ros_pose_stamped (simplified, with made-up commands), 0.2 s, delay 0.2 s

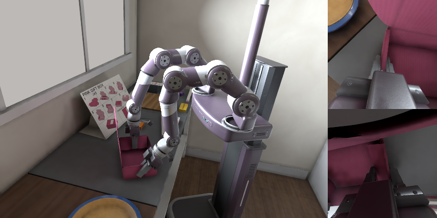R 469 -90 838, 0 2 -100, 3 -100 -2, 41. L 465 127 830, 64 4 -77, 3 -100 -2, 14. Base. Camera 570 876 1529, -23 -87 -44, -97 23 7
right_pose: {position: {x: 0.4687, y: -0.0904, z: 0.8382}, orientation: {x: -1.000, y: -0.014, z: 0.002, w: 0.012}}
right_gripper: {position: 0.0408}
left_pose: {position: {x: 0.4645, y: 0.1268, z: 0.8301}, orientation: {x: -0.940, y: -0.012, z: -0.340, w: 0.016}}
left_gripper: {position: 0.0137}
base: {forward: 0.0000, left: 0.0000, turn_left: 0.000}

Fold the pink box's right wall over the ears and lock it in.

right_pose: {position: {x: 0.4705, y: -0.1020, z: 0.8294}, orientation: {x: -0.998, y: -0.016, z: -0.061, w: 0.011}}
right_gripper: {position: 0.0213}
left_pose: {position: {x: 0.4662, y: 0.1274, z: 0.8277}, orientation: {x: -0.935, y: -0.007, z: -0.354, w: 0.018}}
left_gripper: {position: 0.0109}
base: {forward: 0.0000, left: -0.0001, turn_left: 0.000}
